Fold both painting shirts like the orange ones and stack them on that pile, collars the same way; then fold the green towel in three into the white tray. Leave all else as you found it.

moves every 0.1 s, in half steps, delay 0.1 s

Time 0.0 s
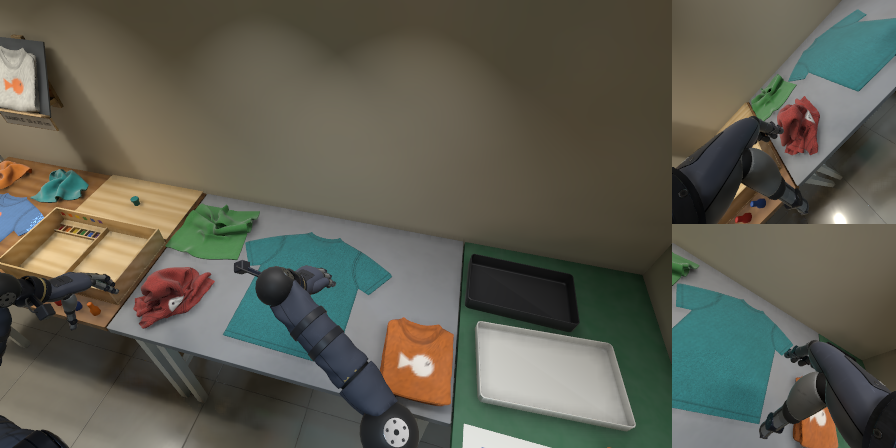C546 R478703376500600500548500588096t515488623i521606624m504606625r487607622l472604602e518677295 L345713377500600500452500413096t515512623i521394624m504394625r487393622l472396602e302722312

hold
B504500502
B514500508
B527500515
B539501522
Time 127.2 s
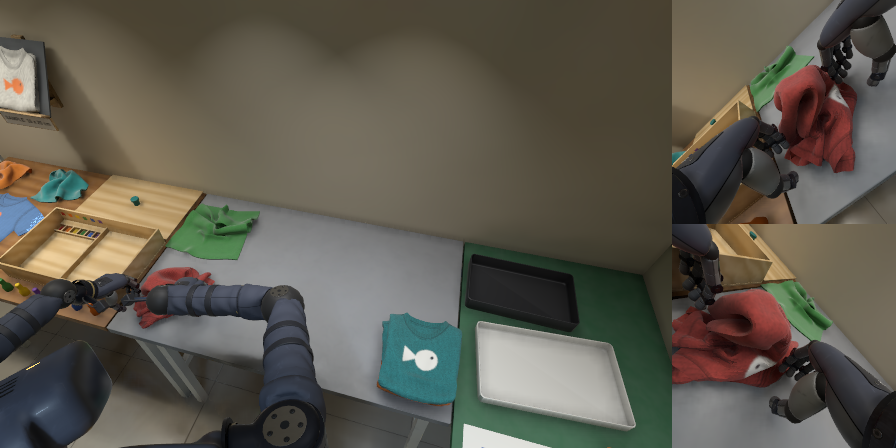C546 R388751404500600503499497600039t515520624i521574626m504574625r487575622l472577610e467690362 L342749405502600505461506408036t515479624i521428625m504427625r487428622l473425609e311685306

R498504501 L501508502
R500502500500500500500
hold
hold
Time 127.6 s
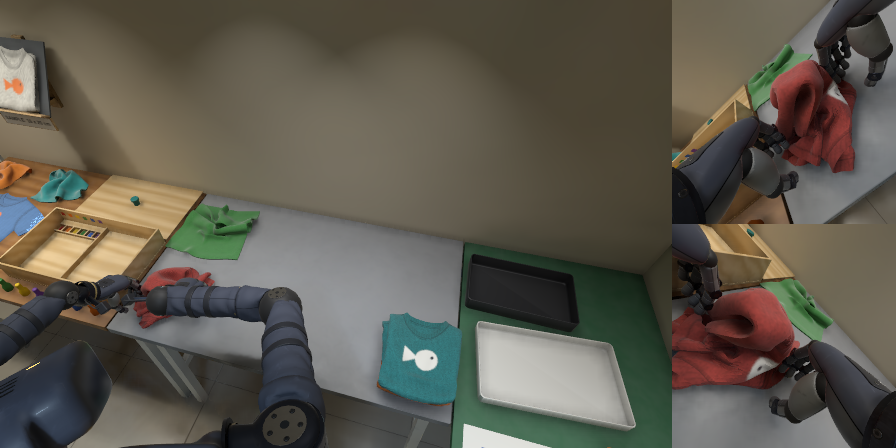C546 R387753404500600503500497600038t515520624i521573626m504573625r487575622l472577610e466691362 L343751406502600505461506408036t515479624i521428625m504427625r487428622l473425609e312686307

R500502500500498500500 L500502500500502500500
R500504500500494500500 L500504500500504500500
R498506501500490500500 L501506502500504500500
R498506501500488500500 L502508504500504500500
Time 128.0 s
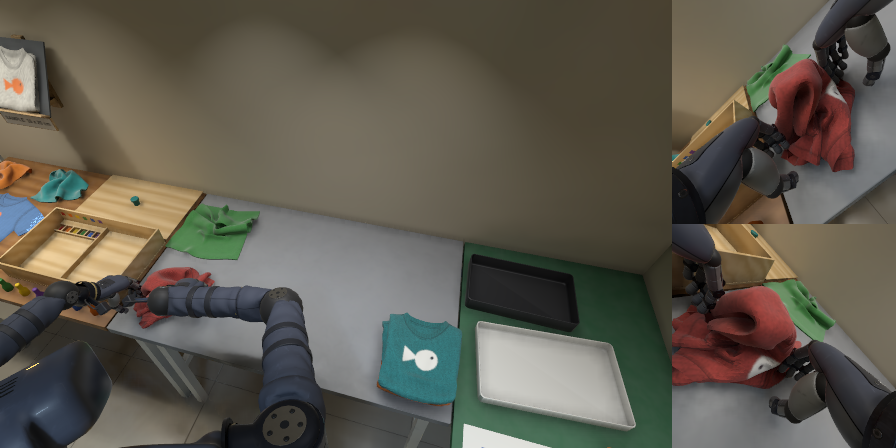C546 R387753404500600503497497600038t515520624i521573626m504573625r487575622l472577610e467691362 L343752406502600505460506409036t515479624i521428625m504427625r487428622l473425609e312686307

R496508502500488500500 L502510504500506500500
R496506502500488500500 L502510504502506499500
R492504502500490500500 L500508504502506499500
R488504504500494500500 L502508504
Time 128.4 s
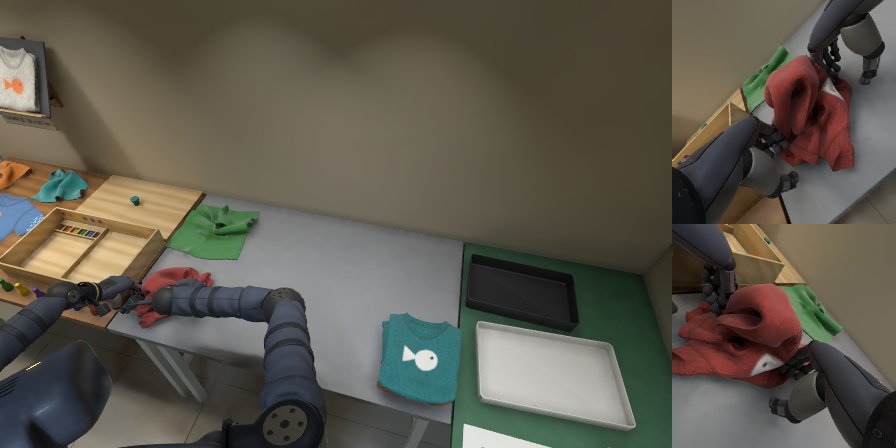C546 R386755405500600503488497599038t515520624i521573626m504573625r487575622l472577610e468691362 L343754406503600506456506410036t515479624i521428625m504427625r487428622l473425609e314688308

R488504504500496500500 L502510504500504500500
R494504501500496500500 L502510504502506499500
R497506499 L501508502
R500506500 L501504502500502500500
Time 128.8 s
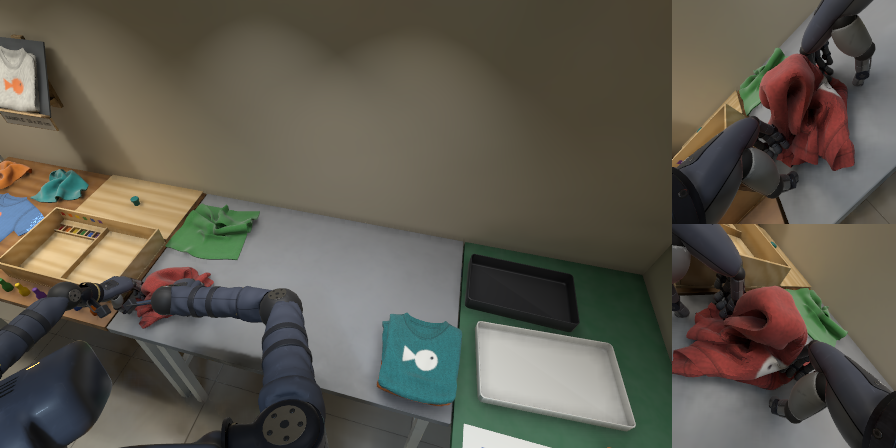C546 R384756405500600503484497599038t515520624i521573626m504573625r487575622l472577610e466692361 L343756407503600506453507412036t515479624i521428625m504427625r487428622l473425609e316690309

R500504500 L501504502500502500500
hold
L500504500t500499500
hold
Ri500499500r500499500l500501500 Lm500501500r500502500l500501500
R500502500500500500500t500504500i500495500m500495500r500494500l500497500 Lt500495500i500505500m500505500r500505500l500505500
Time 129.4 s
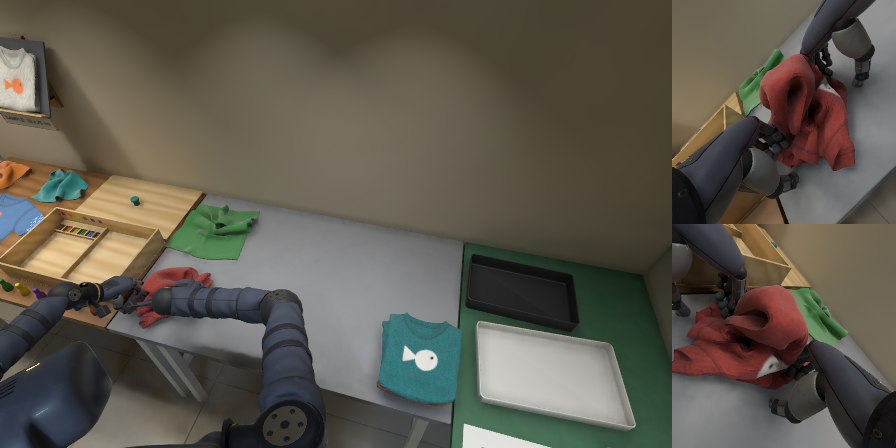C546 R384756405499600503484497599038t515520624i521573626m504573625r487575622l472577610e466692361 L343756407503600506452507413037t515479624i521428625m504427625r487428622l473425609e316690309

hold
Rt500504500i500495500m500495500r500495500
Rt500504500l500496500 Lr500505500l500506500
Rm500499500r500494500l500491500 Lt501490498i500504499m500503499
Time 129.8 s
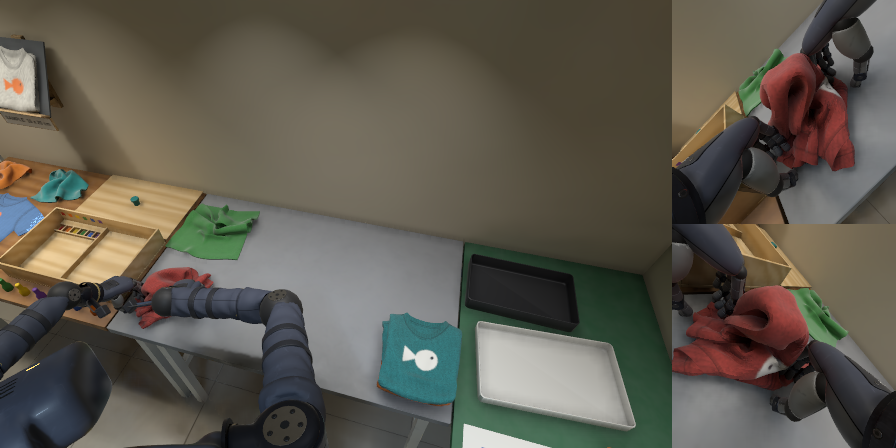C546 R384756405499600504484496599030t515523624i521568626m504568625r487568622l472574610e466692361 L343756407503600506452507413029t515476624i521432625m504432625r487433622l473430609e316690309

Rt501510498i500494498m500497499r500494500l500491500 Lt501482496i500508498m500505499r500504500
Rt501515497i500491498m500495499r500495500 Lt502480494i500510497m500506498l500503500
Rt501518494i500489497m500494498r500497500l500497499 Lt501485495i499509498m500505499r500503500l500503500
Rt501514495i500491498m500495499r500497500l500497500 Lm500504499r500503500l500503500
